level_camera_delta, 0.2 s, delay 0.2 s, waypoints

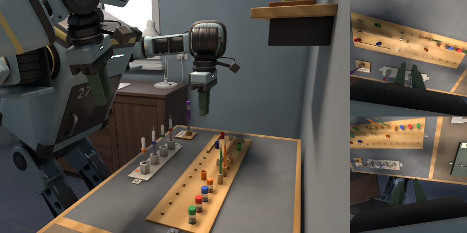R -160 132 593, 10 97 22, -16 24 -96, 26. L 82 232 800, -1 100 0, -40 0 -92, 16. Base. Camera 414, -1 30 96, 100 2 0

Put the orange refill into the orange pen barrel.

R500500500500500500500 L530510461499500499500 B500500500
